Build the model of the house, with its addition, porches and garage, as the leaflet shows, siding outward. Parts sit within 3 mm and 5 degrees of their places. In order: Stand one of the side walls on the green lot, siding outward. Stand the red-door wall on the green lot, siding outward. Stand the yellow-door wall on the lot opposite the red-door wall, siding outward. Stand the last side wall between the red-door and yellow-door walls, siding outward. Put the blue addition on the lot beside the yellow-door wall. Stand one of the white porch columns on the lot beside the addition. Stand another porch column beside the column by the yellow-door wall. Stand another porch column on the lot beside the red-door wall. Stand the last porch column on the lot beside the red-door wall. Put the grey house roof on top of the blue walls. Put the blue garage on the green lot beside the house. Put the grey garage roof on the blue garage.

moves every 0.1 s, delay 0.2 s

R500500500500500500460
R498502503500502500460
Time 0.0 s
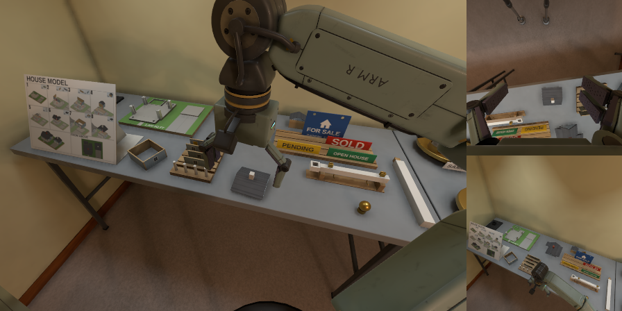C542 R508576314500600500410500543120e584544275

R496505508500504500460
R490510518500510500460
R484515528500516500460
R479521538500521500460e483501533
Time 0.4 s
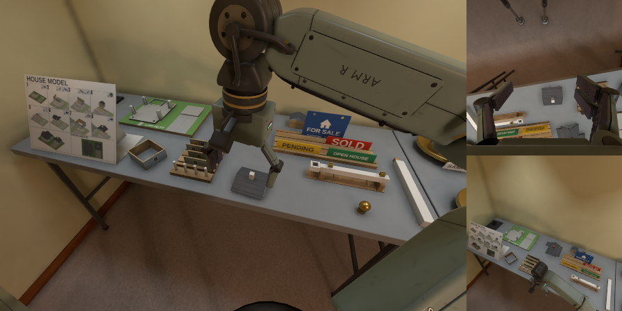C542 R506578316500600500411500546103e583543276

R475525544501525500460e481516547
R473527547501527500460e477515546
R472528549501528500460e474518545
R472527549501527500460e472515540
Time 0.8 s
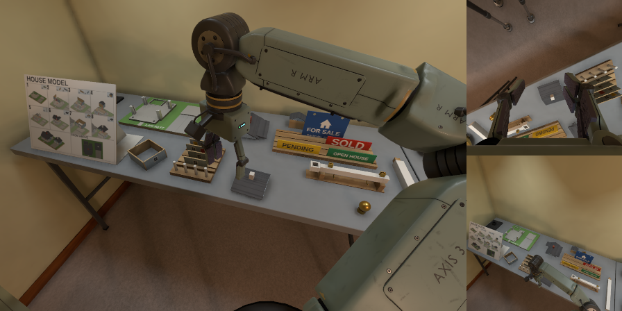C542 R497587332501600499431501572066e576544288

R472529550501528501500
R472528549501528500500
R472527549501528500500
R473527547502527500500
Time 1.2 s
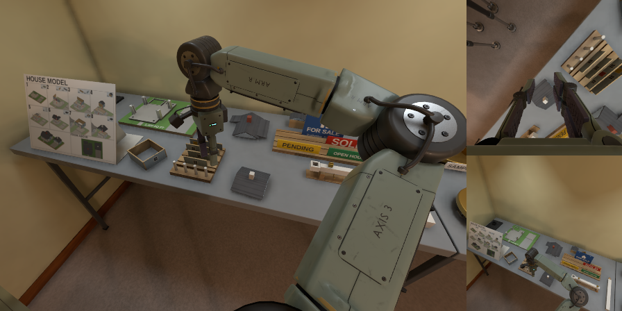C542 R486598353500600499464501593030e564549305

R474528547502527501500
R476528543501524501500
R477528539501522500500
R481528532502519500500
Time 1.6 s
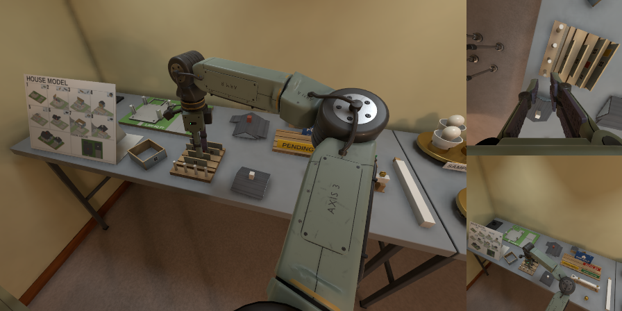C542 R475610372500600499502501600022e549552317

R486526523502514500500
R492522514501508500500
R496516507
R499509502501501501500
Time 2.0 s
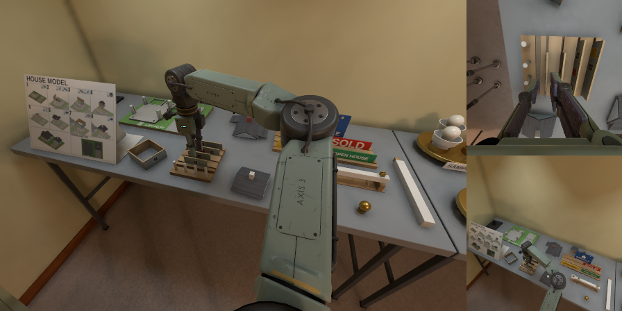C542 R468621384501600499526500597022e536559325

hold
hold
R500500501500500500500
hold
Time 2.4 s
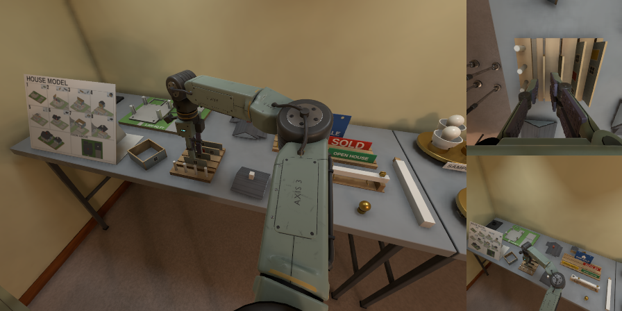C542 R468624385500600500528500596022e536561326

hold
R500501500
R499505500
R499510500
R499516500
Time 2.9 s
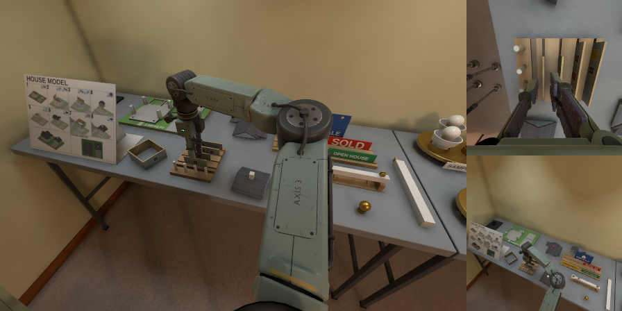C542 R468625386500600500528500596022e535562326

R500519500500500500478
R500516500
R500511500
R500505500
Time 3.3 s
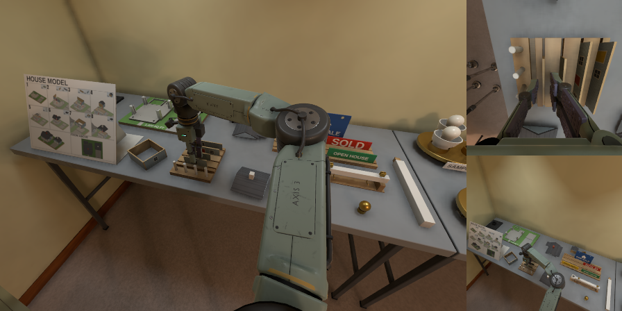C542 R467630386500600500528500596020e535564327

hold
hold
R501495500
R501487500500501500500
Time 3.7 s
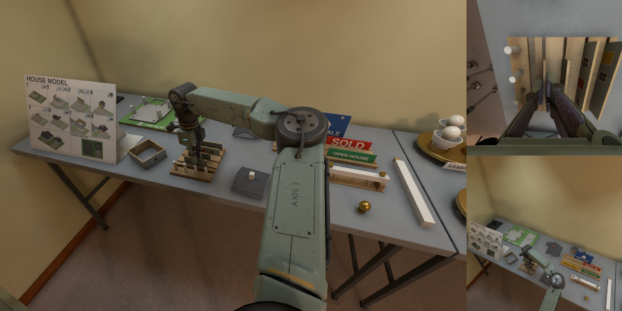C542 R467633386500600500528500596003e536565327

R502476502500504500500
R504468505500509500500
R508465510500519500500
R513465515500530500500
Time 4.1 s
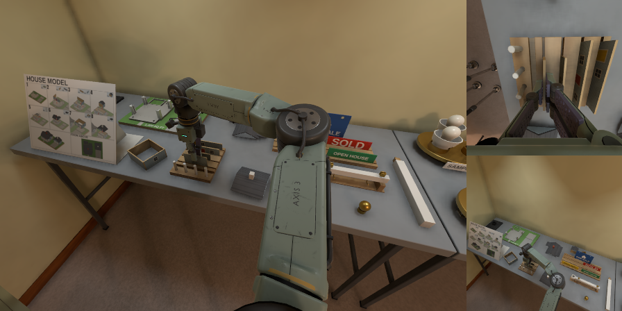C542 R468628386500600500530500595003e536563326

R517468519500538500500
R519470521500541500500
R518472520500540499500
R516474518500537499500
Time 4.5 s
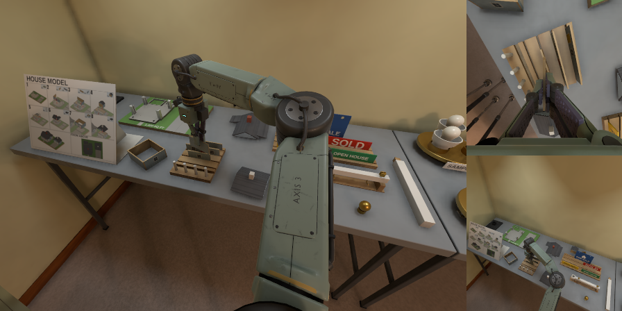C542 R473614391500600500564500577003e534556325

R513480515500530500500
R510485512500524500500
R507489508500516500500
R504493504501509499500
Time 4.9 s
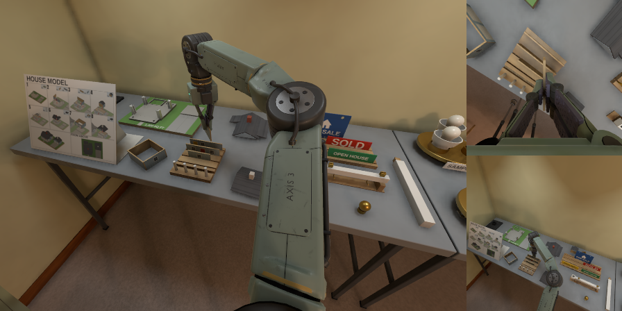C542 R480603399500600500594500534003e529552325

R502497502501504499500
R501499501500502500500
hold
hold
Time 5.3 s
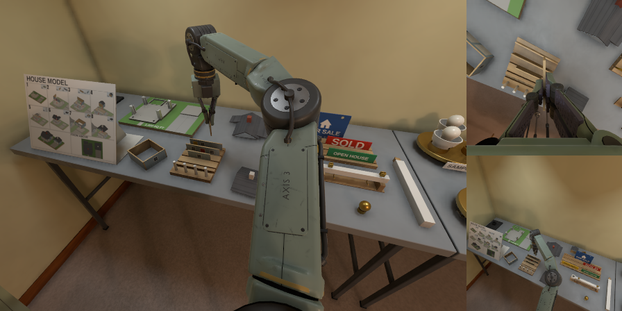C542 R482600401500600500598500518003e527551325

hold
B501502500
B503505501
B505510502
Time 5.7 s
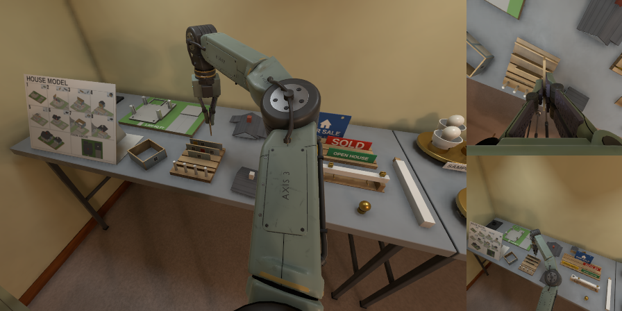C542 R482600401500600500598500517003e527551325

B507514503
B509518504
B511521505
B512525505
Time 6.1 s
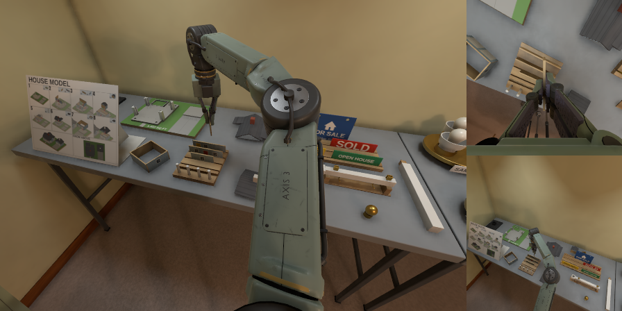C542 R482599402500600500598500517003e527551325

B514528506
B516531507
B518534507
B518537507
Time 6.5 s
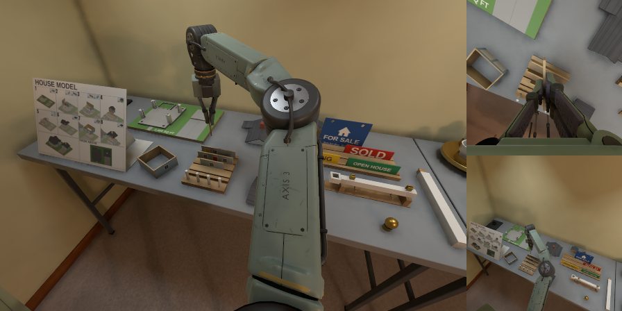C542 R482599402500600500598500517003e529551323

R500500500 B520540508
B520541509
B522543509
B522544509
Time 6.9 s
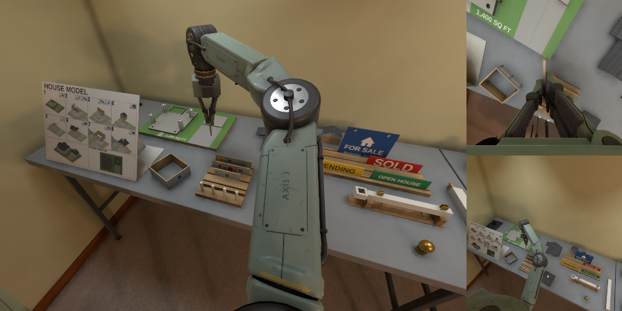C542 R482600402500600500598500517003e529551323

B523545510
B523546510
B523546510
B523546510
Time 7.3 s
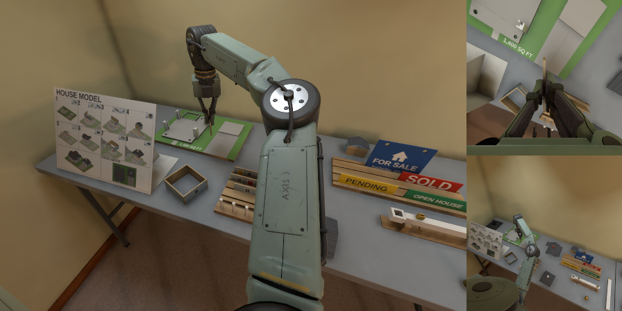C542 R482600401500600500598500517003e527551325

B523547510
B523546509
B522544509
B521542509
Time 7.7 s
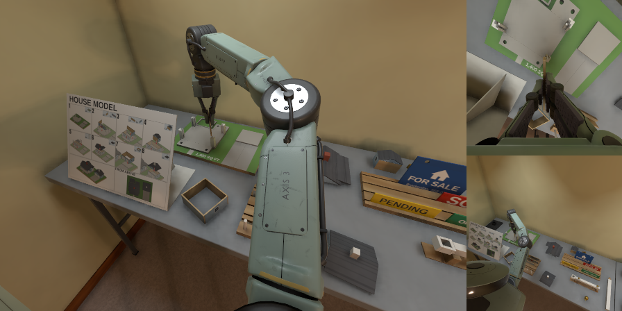C542 R482600401500600500598500517003e530551322

B521541509
B519538508
B518535508
B517533507
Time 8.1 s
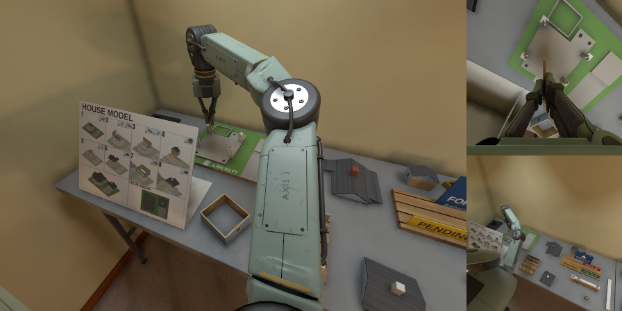C542 R482600401500600500598500517003e529551323

B515530506
B514528506
B512524505
B510520504
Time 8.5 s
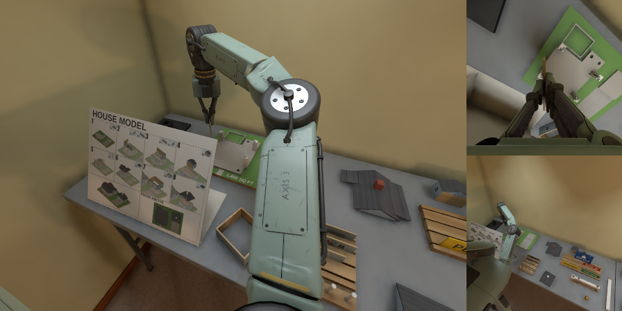C542 R482600401500600500598500517003e527551325

B508516503
B506512503
B505509502
hold
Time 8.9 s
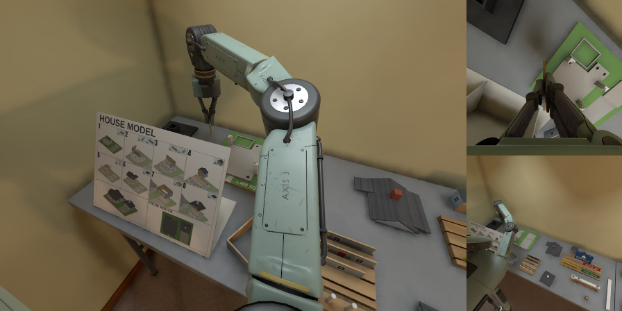C542 R482600401500600500598500517003e528551324

hold
hold
hold
hold
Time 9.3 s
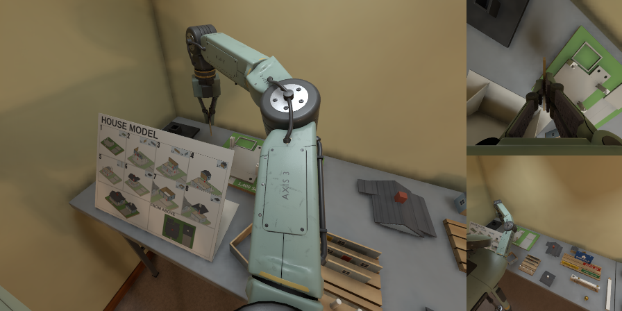C542 R482600402500600500598500517003e527551325

R504502499500504500500
R508504498500510500500
R516507497500519500500
R523510496500527500500
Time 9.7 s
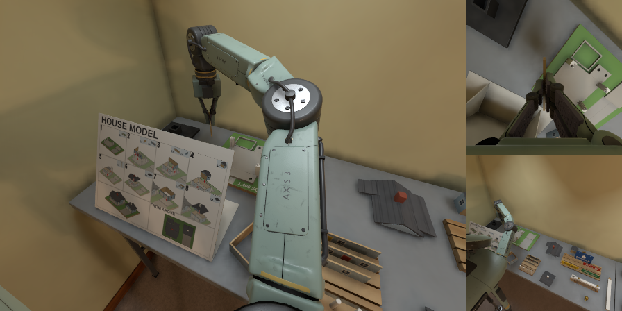C542 R483600401500600500599500513003e528551325

R527513495500532500500
R526515495500531500500e524503493
R520520496500524500500e522511497
R513524497500516500500
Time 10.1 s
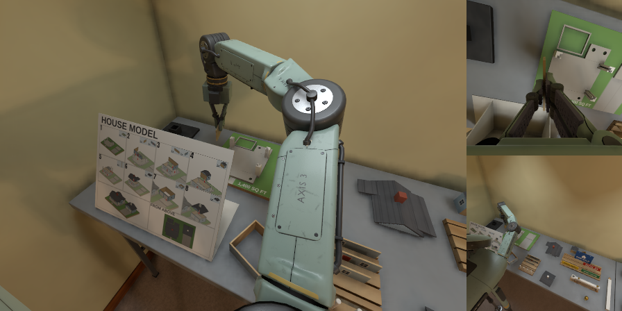C542 R492605399500600500597500475003e536550322

R506520499500508500500
R503514500
hold
R500502500500500500500
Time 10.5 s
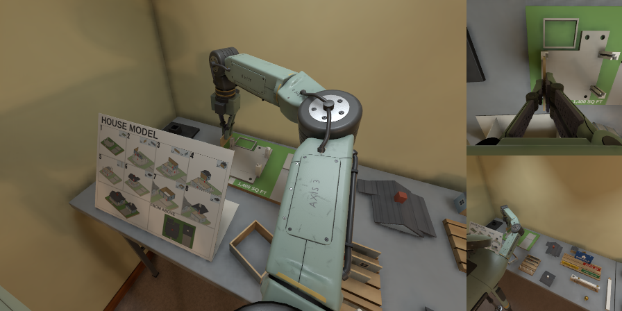C542 R497613398500600500590500456003e543554321

hold
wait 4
R499502499
R499504498499500499500
R499506498
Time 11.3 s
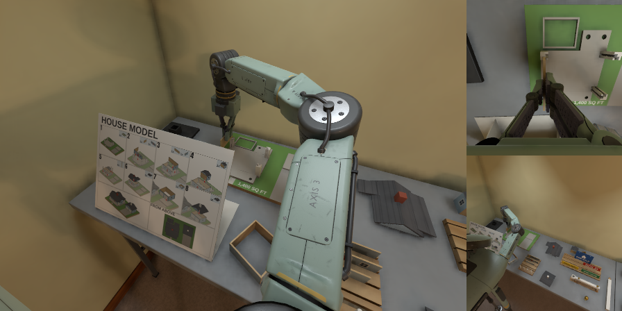C542 R497614398500600500590500456003e544555321

R499507499500500500500
R500511500
R500515500
R500519500
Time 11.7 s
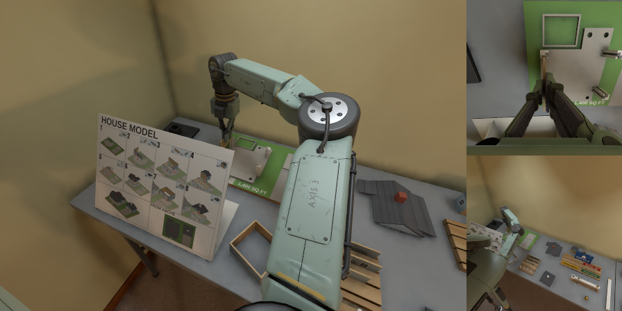C542 R497617398501600500590499456003e544556321

R500520500
R500517500
R500513500
R500507500
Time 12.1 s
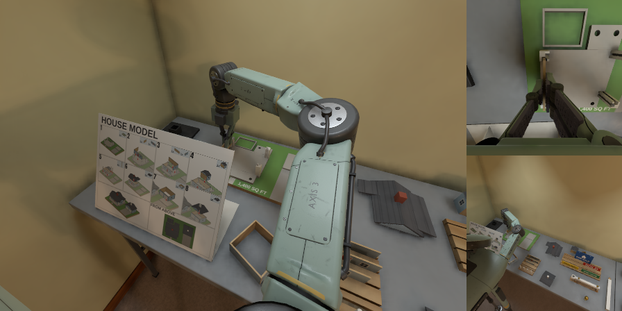C542 R497624398501600500590499456003e545559322

hold
hold
hold
hold
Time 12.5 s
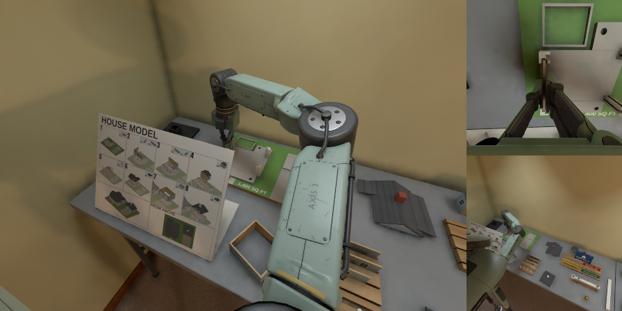C542 R497627398500600500590500456003e545561322

R500500500500500500512
hold
hold
hold
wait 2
